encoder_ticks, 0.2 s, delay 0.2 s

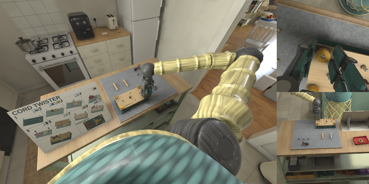R joints 117 83 51 136 -97 -79 -118, 472 -383 988, -1 0 -100, 15 99 0, 36. Torso joints 749. Base. Head -36 50. Camera 112 -47 1593, 52 -38 -76, -59 -81 0
3374,2994,2626,3600,942,1146,700,36,749,0,0,2048,1638,2614

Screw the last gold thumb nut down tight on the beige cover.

3351,2996,2650,3601,940,1143,340,36,749,0,0,2048,1638,2613
